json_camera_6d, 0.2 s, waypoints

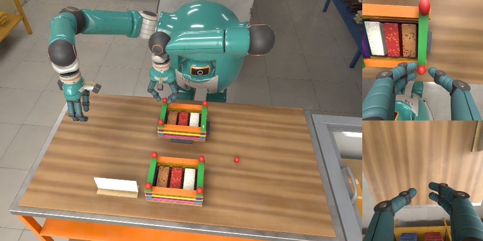R -323 -27 946, -1 67 75, -10 74 -66, 24, tips 0 -21 145, 12 20 147, -12 20 146. L -63 -84 1063, 1 67 74, -99 -7 8, 24, tips 0 21 146, 12 -19 146, -12 -20 147. Base. Camera 839, 0 -67 -74
{"right": {"position": [-0.323, -0.027, 0.946], "rotation": [0.995, 0.076, -0.061, -0.098, 0.742, -0.663], "gripper": 0.024, "thumb": [0.000, -0.021, 0.145], "index": [0.012, 0.020, 0.147], "middle": [-0.012, 0.020, 0.146]}, "left": {"position": [-0.063, -0.084, 1.063], "rotation": [-0.104, 0.741, -0.663, -0.995, -0.070, 0.078], "gripper": 0.024, "thumb": [0.000, 0.021, 0.146], "index": [0.012, -0.019, 0.146], "middle": [-0.012, -0.020, 0.147]}, "base": [0.000, 0.000, 0.000]}

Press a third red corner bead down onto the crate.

{"right": {"position": [-0.323, -0.027, 0.946], "rotation": [0.995, 0.076, -0.061, -0.098, 0.742, -0.663], "gripper": 0.024, "thumb": [0.000, -0.021, 0.146], "index": [0.012, 0.021, 0.147], "middle": [-0.012, 0.020, 0.146]}, "left": {"position": [-0.054, -0.092, 1.053], "rotation": [-0.104, 0.738, -0.667, -0.995, -0.073, 0.074], "gripper": 0.025, "thumb": [0.000, 0.021, 0.145], "index": [0.012, -0.020, 0.146], "middle": [-0.012, -0.020, 0.147]}, "base": [0.000, 0.000, 0.000]}
